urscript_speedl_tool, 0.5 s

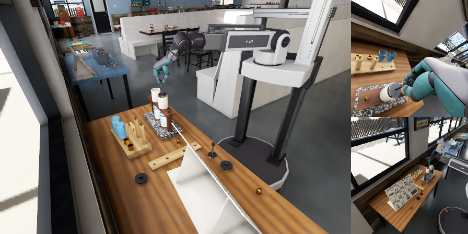R -91 367 955, -2 100 3, -97 -2 23, 8, tips 15 35 122, 23 59 122, 6 58 123, -8 29 64, -17 31 57. Base. Camera 683, -2 53 85, 100 4 0

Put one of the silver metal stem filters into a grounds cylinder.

speedl(in_tool([0.000, -0.001, 0.021, 0.00, 0.00, 0.00]), a=5)
rq_move(255)
set_thumb([-0.004, 0.000, 0.000])
set_index([0.002, 0.001, -0.001])
set_middle([0.000, 0.000, 0.000])
set_ring([0.000, 0.000, 0.000])
set_little([0.000, 0.000, 0.000])
set_base([0.000, 0.000, 0.000])
